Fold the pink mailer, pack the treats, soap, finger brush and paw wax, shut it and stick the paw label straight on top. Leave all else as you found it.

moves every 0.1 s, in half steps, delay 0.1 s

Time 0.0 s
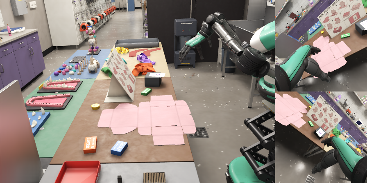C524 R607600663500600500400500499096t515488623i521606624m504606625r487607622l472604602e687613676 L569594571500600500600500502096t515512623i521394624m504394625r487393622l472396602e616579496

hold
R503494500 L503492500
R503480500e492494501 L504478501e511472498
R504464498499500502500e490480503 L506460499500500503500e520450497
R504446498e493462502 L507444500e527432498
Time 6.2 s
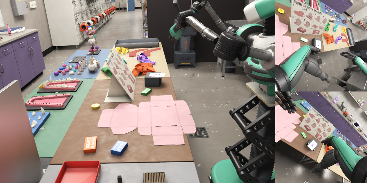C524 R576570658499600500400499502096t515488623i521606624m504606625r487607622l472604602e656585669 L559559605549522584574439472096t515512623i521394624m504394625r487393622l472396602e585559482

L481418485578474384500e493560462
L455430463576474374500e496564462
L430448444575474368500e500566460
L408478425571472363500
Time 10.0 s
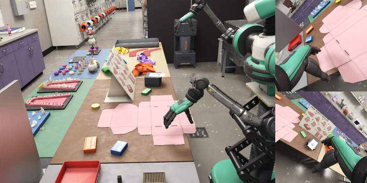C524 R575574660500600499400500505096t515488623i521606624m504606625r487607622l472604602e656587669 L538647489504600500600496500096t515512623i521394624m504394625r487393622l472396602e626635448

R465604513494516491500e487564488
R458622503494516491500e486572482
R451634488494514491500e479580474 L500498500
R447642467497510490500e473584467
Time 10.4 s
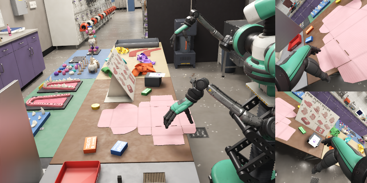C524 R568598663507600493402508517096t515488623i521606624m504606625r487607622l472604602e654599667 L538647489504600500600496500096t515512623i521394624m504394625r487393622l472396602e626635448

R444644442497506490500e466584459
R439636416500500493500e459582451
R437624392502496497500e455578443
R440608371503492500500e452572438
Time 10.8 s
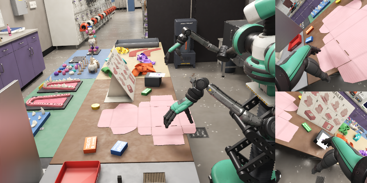C524 R556626651514599492403515520096t515488623i521606624m504606625r487607622l472604602e647615659 L538647489504600500600496500096t515512623i521394624m504394625r487393622l472396602e626635448

R443586356504488505500e451564435
R449566353504484508500e451554435
R456546353504482511500e454544438
R466528363504484511500e460534444
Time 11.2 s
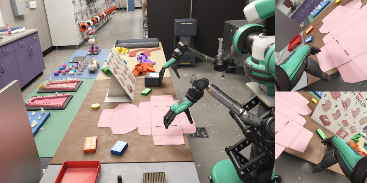C524 R545644623512599496401513512096t515488623i521606624m504606625r487607622l472604602e637628646 L538647489504600500600496500096t515512623i521394624m504394625r487393622l472396602e626635448

R475516378503486512500e468524450
R482506401502488511500e475518461
R489502429501490508500
R495500461501494506500
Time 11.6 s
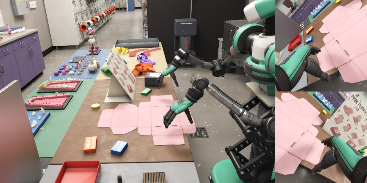C524 R539647600505600500400505502096t515488623i521606624m504606625r487607622l472604602e629633636 L538647489504600500600496500096t515512623i521394624m504394625r487393622l472396602e626635448

R498500486
R500500497
hold
hold
R484524508500502500500 L476518502500502500500
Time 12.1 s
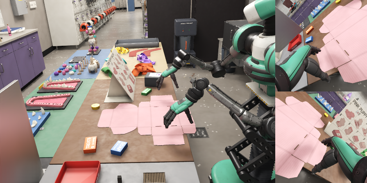C524 R538647597504600500400504500096t515488623i521606624m504606625r487607622l472604602e628634634 L538647489504600500600496500096t515512623i521394624m504394625r487393622l472396602e626635448

R469552514500504500500 L455538503500504500500
R466574515500504500500 L452558504500504500500
R476572509 L465564503
R489554504500502500500 L484550501
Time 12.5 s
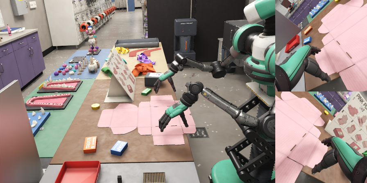C524 R534656599504600500400504502096t515488623i521606624m504606625r487607622l472604602e628635633 L532654490504600500600496498096t515512623i521394624m504394625r487393622l472396602e624635451

R497530500 L497530500
R500518500 L500518500
R501516498 L500518500
R500512500 L500512500
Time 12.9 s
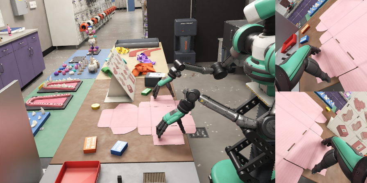C524 R532664600504600500400504503096t515488623i521606624m504606625r487607622l472604602e630637632 L529661490504600500600496497096t515512623i521394624m504394625r487393622l472396602e625636452

hold
hold
L500504500
L500506500
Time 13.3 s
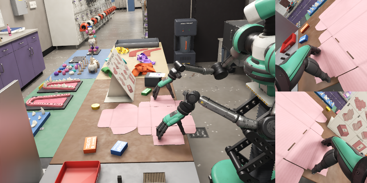C524 R532665600503600500400503503096t515488623i521606624m504606625r487607622l472604602e630637632 L529663490504600500600496497096t515512623i521394624m504394625r487393622l472396602e625637452

L500506500
Rm500501500
hold
hold
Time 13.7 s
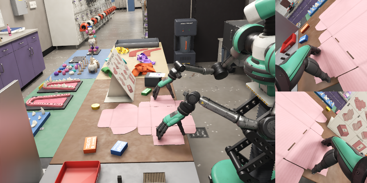C524 R532665600503600500400503503096t515488623i521606624m504606625r487607622l472604602e631637632 L529663490503600500600497497096t515512623i521394624m504394625r487393622l472396602e626637452

R500508500 L500508500
R504512501 L503510500
R524512501 L523510500500502497500
R546510499 L544510498
R560508500500502497500m501496502 L557508498
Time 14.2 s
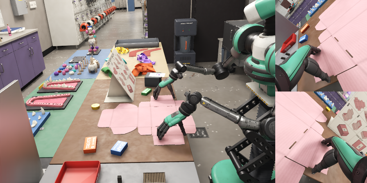C524 R535666599502600500400502503096t515488623i521606624m504612624r487607622l472604602e632637632 L532664490502600500600498497096t515512623i521394624m504390624r487393622l472396602e627637451

R566508500m501493503 L562508497m500505502
R566506500499502494500m500492503 L561506496m500507502
R561506499m500490503 L558506496m500508502
R541508499m499489502 L537506498m500509502
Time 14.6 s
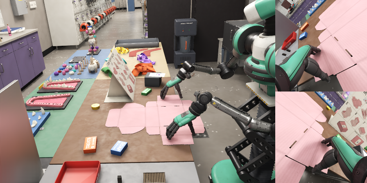C524 R547666599501600500400501504096t515488623i521606624m505612624r487607622l472604602e642638636 L543664489501600500600499496096t515512623i521394624m504389624r487393622l472396602e636638447

Rm499488502 L517508498501500496500m500509502
R504508501m499488502 L503508500m500509502
Rm499488502 Lm500509502
Rm499488502 Lm499509502
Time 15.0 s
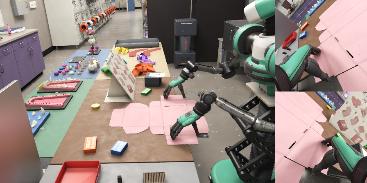C524 R550666599501600500400501504096t515488623i521606624m505610625r487607622l472604602e646638638 L546664489501600500600499496096t515512623i521394624m505392625r487393622l472396602e640638445

Rm499488502 Lm499509502
Rm499488502
Lm499509502
Rm499489502
Rm499489502 Lm500510502
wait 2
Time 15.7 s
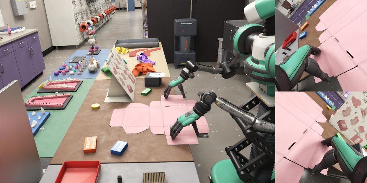C524 R550665599501600500400501503096t515488623i521606624m504605625r487607622l472604602e646638638 L546664489501600500600499496096t515512623i521394624m504393625r487393622l472396602e640638445

Re494492511
Rm500493502e489474532
R504512501m500493502e482456547 Lm499509502
Rm500494502e478448551
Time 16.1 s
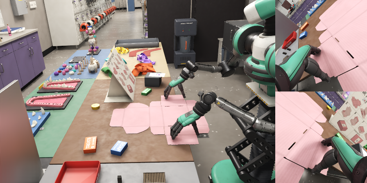C524 R550665599501600500400501504096t515488623i521606624m504604626r487607622l472604602e645636640 L546664489501600500600499496096t515512623i521394624m504394625r487393622l472396602e640638445

Re477448547
Rm500494501e476448542 Lm500508501r500501500
R506494505498500499500t500506501i500494501m500493500r500494500l500496502e491452538 L505492494500500500500t500494501i500506501m500508500r500506500l500504502
R512466511500500510500t500511501i500489501m500489499r500488500l500491504e511456538 L510464487502500511500t500489501i500511501m500512499r500512500l500509504
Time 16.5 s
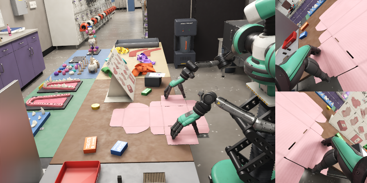C524 R550665599500600501400500504096t515488623i521606624m504604626r487607622l472604602e641626650 L546663489501600500600499496096t515512623i521394624m504395626r487394622l472396602e640638445

R517450518499502524500t500512501i500488501m500490499r500488500 L513448482501500526500t500488501i500512501m500510499r500512500
R521456519499502534500t500513500i500488500m500489499r500488500 L520454480501498536500t500487500i500512500m500511500r500512500
R528476516501502538500t500513500i500488500m500488500r500488500l501495503 L526474482503498540500t500487500i500512500m500512500r500512500l501505503
R533488513501502541500t500513500i500489500m500488500r500488500l501490503 L531488486503500540500t500487500i500511500m500512500r500512500l501510503
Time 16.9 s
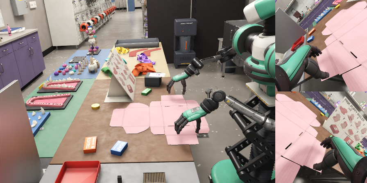C524 R552658602486599501401486504076t515501624i521592626m504592625r488593622l472596606e647617658 L548656486486599500599514496076t515499624i521408626m504408625r488407622l472404606e648636440

R538496509501502541500t500513500i500489500m500488500r500488500l501486503 L537496488501500541500t500487500i500511500m500512500r500512500l501515503
R544500508501502541500t500511500i500488500m500488500r500488500l500484501 L544500488501500541500t500489500i500512500m500512500r500512500l500516501
R550504508501502541500t500510500i500488500m500488500r500488500l500488500e566480505 L550504490501498541500t500490500i500512500m500512500r500512500l500512500
R552506507501502541500t500509500i500492500m500495500r500490500l500489500 L553506493501498541500t500491500i500508500m500505500r500510500l500511500
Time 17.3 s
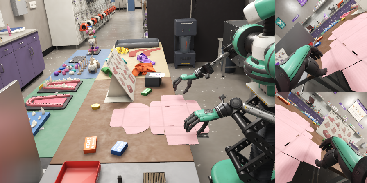C524 R558656603458591502409458504045t515516624i521578626m504576625r488578622l473581609e660611662 L554654484459591502591541496046t515484624i521422626m504423625r488422622l473419609e669634439

R550508508501502541500t500507500i500494500m500495500r500495500l500495500 L552510494500498543500t500493500i500506500m500505500r500505500l500505500
R548512509501502541500t500503499i500496499m500498500r500497500l500495500e583522470 L549514492500500543500t500497499i500504499r500503500l500504500
R544520508503504542500t501517495i500488497m500493498l500498500e572530464 L543520493501500541500t501483495i500512497m500508498l500502500
R538526506503502542500t500501500i500498500m500499500e555532464 L539528495501500541500t500499500i500502500m500501500
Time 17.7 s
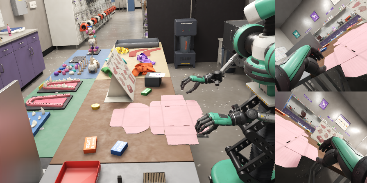C524 R568657604435576502424435503028t515525624i521568625m504569625r488569622l473571609e675611660 L563654483434575503575566497028t515475624i521432625m504431625r488431622l473429609e694634456

R528534503500502543500t501513497i500494499m500497499e533540463 L530536497501500541500t501487497i500506499m500503499
R519542505500502543500t499493502i500506501m500502501 L521544499501500541500t499507503i500495502m500497501e498514639
R512546501500502543500i500504501 L512548501503500542500i500496501e473520582
R507550498503500542500 L507552498503500542500t499508502m500498501e462528537
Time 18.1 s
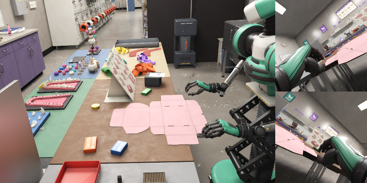C524 R574662605416553504447415503014t516535622i521562624m504566624r488568622l473570609e683618652 L569660482416554504554584497014t516465622i521438624m504435625r488432622l473430609e703635488

R488538496501498531500t500496501 L488538499501500531500e457530500
R461520498501498516500 L462520501501500516500e457532470
R440502500 L439502504e455530456
R434500500 L435502503e454528455
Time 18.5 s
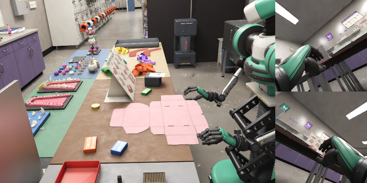C524 R569669605406534503467406502026t515526624i521567626m504567625r488568622l473570609e679629645 L565667482406534504534594499026t515473624i521433626m504432626r488432622l473430609e695641490

R452500501 L450500502e464518468
R476500502 Le482508484
hold
L502498501
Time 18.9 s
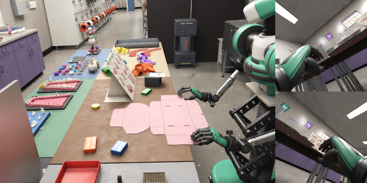C524 R561669605406534504466406502026t515526624i521567626m504567625r488568622l473570609e674633643 L557667482406534504534594499026t515473624i521433626m504432626r488432622l473430609e688645483

L500498500
Rt500503500i500496500m500497500r500496500l500497500 Lt500496500i500504500m500504500r500503500l500503500
Rt500505500i500494500m500496500r500495500l500495500 Lt500494500i500506500m500506500r500505500l500505500
Ri500494500m500496500r500495500l500495500 Li500506500r500505500l500505500
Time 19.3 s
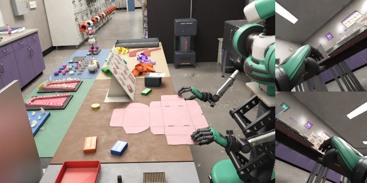C524 R561669605406534504466406502023t515527624i521566626m504566625r488566622l472569609e674633643 L557667482406534504534594499022t515472624i521435626m504434626r488433622l472432609e688645483

Rt500504500i500494499m500496500r500495500l500495500 Lt500495500i500506500m500506500r500505500l500505500
Rt500504500i500494499m500496500r500495500l500495500 Lt500496500i500506500m500506500r500505500l500505500
Ri500494500m500495500r500495500l500495500 Lt500496500i500506500m500506500r500505500l500505500
Rt500504500m500495500r500495500l500495500 Lt500496500i500507500m500506500r500505500l500505500
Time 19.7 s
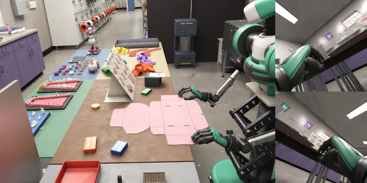C524 R561669605406534504466406502011t515533624i521558625m504561625r488560622l472562609e674633643 L557667482406534504534594499009t515466624i521442626m504442626r488440622l472438609e688645483

Rt500504500i500496500m500495500r500495500l500494500 Lt500496500i500507500m500506500r500505500l500505500
Rt500504500i500501500m500495500r500494500l500495500 Lt500496500m500505499r500505500l500505500
Rt500504500m500495500r500495500l500495500 Lt500498499m500502499r500507500l500507500
Rt500504500m500501500r500499499 Lt502481492i499511495m501505497r500508500l500507500
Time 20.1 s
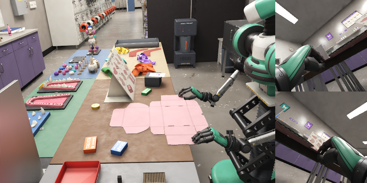C524 R561669605406534504466406502004t515537624i521556626m504556626r487555622l472556609e674633643 L557667482406534504534594499002t515464625i521447626m504446626r488445622l472444609e688645483

Rt500504500m500501499r500500499 Lt505466482i498520490m501509494
Rt501510497i500493498m500496498r500497499l500498500 Lt506458475i498524487m501512493r501507497
Rt503524489i499485494m501490496r501495498 Lt506460476r502509496
Rt505536478i498477489m501485493r501492497 Li498524487
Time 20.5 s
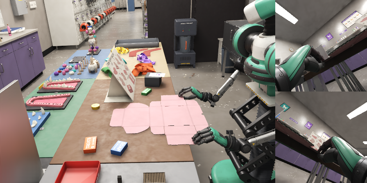C524 R561669605406534504466406501001t515540624i521556625m504556625r487555622l472553609e674633643 L557667482406534504534594498000t515461624i521448626m504447625r487449623l472450609e688645484

Rt506538476i498478489r502492496 Lr502508496
Ri498478489m501485493r501493497l501499500
hold
Rt505537477
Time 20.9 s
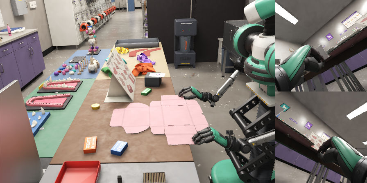C524 R561669605406534504467406501000t516542623i521554625m505555625r488553622l472552609e674633643 L557667482406533504533594498000t515461624i521448626m504447625r487450622l472451609e688645484

Rm498485492
hold
hold
R497490500500500487500 L497490500500500487500
R495470504499500472500 L493470500501500473500
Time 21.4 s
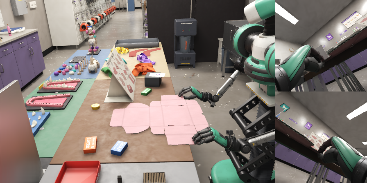C524 R561669605406533504467406501000t516541624i521554625m509555626r487553621l473551609e674633643 L557667482406533504533594498000t515461624i521448626m504447625r488450622l472451609e688645483

R490452503497500460500i498480490m496484492 L490454500499500462500
R488448503497500458500 L487448498500500457500
R485448504497498458500 L483448499500500457500
R480448503499498459500m496483491 L478450499500498457500
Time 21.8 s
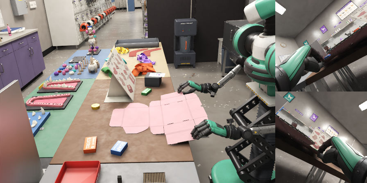C524 R560661605417555504445417503000t516541624i522554625m509555626r488552621l473551609e679627647 L555658482417555504555583497000t516461623i521447626m504448625r488450622l472451609e692642478

R477450500499498459500 L476452499499498459500t505461477m501510495r501507496
R473454499499498459500 L473454499497500458500
R471458498498498456500 L469456501497500458500
R467460497499498454500 L464458501498500456500
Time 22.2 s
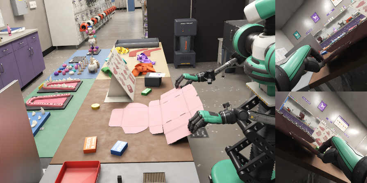C524 R555651605434575502425434503000t516541624i522554625m507554625r488551621l473551609e673620655 L551650482435576503576565497000t516461624i521447626m505448625r488452621l472451609e685643464

R465464496499498454500t505539476m498485492r501497499 L462462501500500457500
R464468498498498456500 L460464503500502457500
R461470498498498456500 L459468504497502458500
R457472497497498458500m496483490r500499500 L456470505497502458500t504461477i498526487r501504498
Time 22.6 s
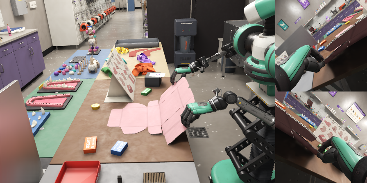C524 R549644606458591502409458504000t517541624i522554625m509554626r488549620l473551609e656610662 L544642482458591502591542497000t516461624i521447626m505448625r488453621l472451609e662645454

R455474496497498458500 L454474505497500458500
R452476497497498458500 L452476504498500456500
R451480495498498456500m501488494 L449480504498500456500
R446484494499498459500i497479490m502490495 L446484504499500459500
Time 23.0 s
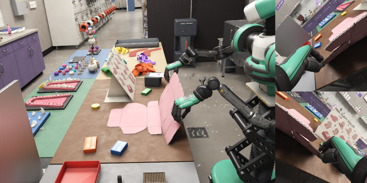C524 R542640607482598501402482505000t516541624i522554625m503552625r488550621l473551609e640613658 L538638482482598501598518496000t516461624i521447626m505449625r488452621l472451609e635641452

R446490494499498459500 L446490504499500459500
R444494495497498458500m499487492 L445494506499502459500
R441500495497498458500 L442498506499502459500
R439504494499498459500 L440502507499500459500
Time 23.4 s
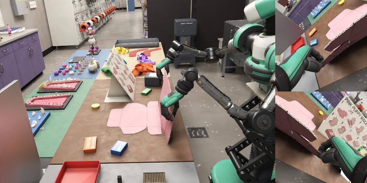C524 R533636607510600500401510505000t517541624i523554625m506553625r488549621l473551609e620614648 L528634482510599500599490496000t515461624i521447626m505449625r488453621l472451609e613631457

R439510494499500459500 L440508507499500459500
R439514494499500459500 L441514508499500459500
R469514491500500477500 L470512507499502479500i498525486m500508496r501503498
R514510491500500507500 L514508505500500507500
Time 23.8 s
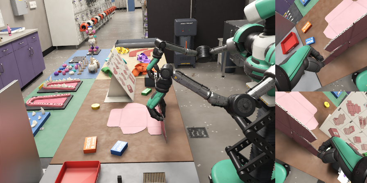C524 R521636608540592498408540504000t517541624i523553625m506552625r488550621l473551609e602607634 L517634483540592499592460497000t515461624i521448626m505449625r488452621l472451609e596616465

R552508492499502532500 L549506505501500531500
R567508491498502539500 L563506503503500540500
R564512491500502540500 L562508502503500540500
R556514492498502539500 L556512502503500540500r500502499
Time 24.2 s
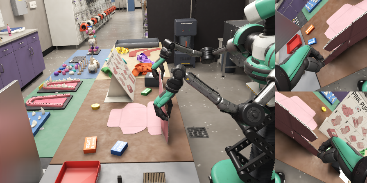C524 R528635607523597499403523504000t517541624i523554625m506553625r488550621l473551609e611612642 L523634483524597499597476497000t515461624i521448626m504449625r488452620l472451609e604624460

R555518494499500537500 L553516503503500540500
R556522495499502537500e596498558 L556518502503500540500
R556524495498502539500 L554522501504500538500
R554528496498502539500 L552526502504500538500
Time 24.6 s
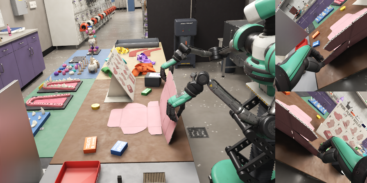C524 R539638607492600501400492505000t517541624i523554625m506553625r488550621l473551609e629614654 L534636482492600500600508497000t515461624i521448626m504449625r488452620l472451609e623636453

R551530496498500539500 L549528502503500540500
R550534498499502537500 L547532501503500540500
R547536498499502537500 L546534499501500538500
R544540498498502539500 L543538500501500538500
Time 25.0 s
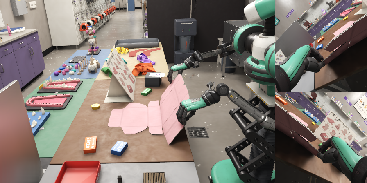C524 R547642606465594502406465504000t517541624i523554625m506553625r488550621l473551609e648609662 L543641482465594501594535497000t515461624i521448626m504449625r488452620l472451609e648643450

R541542499500500540500 L541540499503500540500
R538546499500500540500e567524488 L540544500503500540500
R533548500500502540500 L536548499501498541500
R530550500498502539500 L531550499501498541500
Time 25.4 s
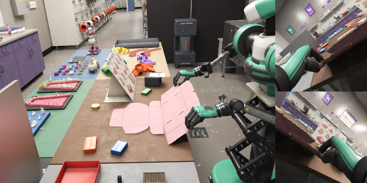C524 R554649606440580503420440503000t517541624i523553625m506553625r488551621l473551609e661609663 L550647482441581503581559497000t515461624i521448626m504449625r488451621l472451609e674643455

R527552501499502537500 L528554499501500538500
R523556503501502538500e562560444 L524556498501500538500
R520558503501502538500 L521558499501500538500
R519560502501500538500 L518560499501500538500
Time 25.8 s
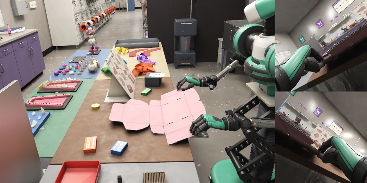C524 R559657605420560504440420503000t517541624i523553625m506553625r488551621l473551609e675621653 L554655482421561503561579497000t515461624i521448626m504448625r488451621l472451609e690642471

R516562499501500538500 L516560499501500538500
R511562498501500538500 L513562500501500538500
R508548496499498527500 L508548499503500530500
R505528496499498512500 L506528499
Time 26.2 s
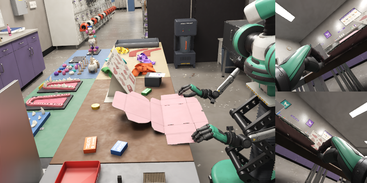C524 R561666606408539505461408501000t517541624i523553625m506554625r488552622l473551609e675630645 L556664482408540504540592498000t515461624i521448626m504448625r488451621l472451609e689644484

R502512497
hold
hold
R502500497514498495500 L503498502485500496500e508496486
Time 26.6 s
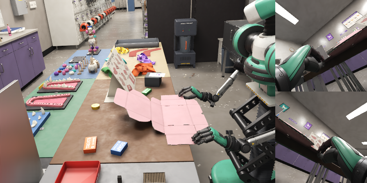C524 R561668605406533505468405501000t517541624i523553625m506554625r488552622l473551609e674633643 L556666482406533504533594499000t515461624i521448626m504448625r488450621l472451609e687645486

R501492496528498496500 L504492505471500498500e512494474
R502488494536498495500 L504488505463500499500e514492465
R502488494536500495500 L502486507463500499500e513492467
R500486490538500496500 L501486508461500498500
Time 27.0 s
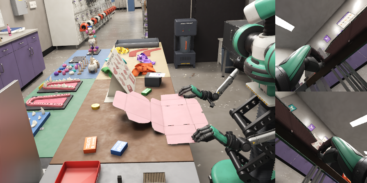C524 R561666605406532510466407484000t517541624i523554625m506553625r488551621l473551609e674631645 L556665482406533497533593481000t515461624i521448626m504449625r488451621l472451609e688645482

R498488489538498496500t505539475i497479489 L499486512461500498500
R495488486538498496500 L498486513462502501500
R494488485538500496500 L495488516462502501500
R488488483538500496500i499478488m499487493r500499500 L487490518462502501500
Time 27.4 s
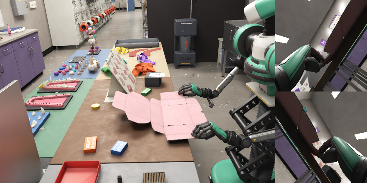C524 R560663604406530519465415460000t516541624i520554625m506553624r488550621l473551609e674629647 L556661483405530489532585458000t515461624i521448626m504449625r488451621l472451609e689644478

R482490481539498495500 L478490519462500501500
R473492479539498495500e496512489 L473490519462500501500
R469494479538498496500t507541474i499480490m498485492e495518484 L469490521461500498500
R467496477538498496500 L467492523461502498500
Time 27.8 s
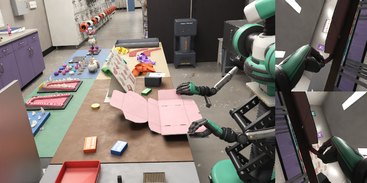C524 R555660603407524527464429439000t515539624i521552624m508553624r488550621l473551609e674629647 L551659485405525481531571437000t515461624i521448625m504449625r488451621l472451609e687645476

R469496479538498496500i499481490m498486492 L467494523463502499500
R467496477536500495500m501493497 L467496523463500499500
R467498477536500495500 L466498525463500499500
R467500477536500495500m500490495r500497499 L468498526463500499500
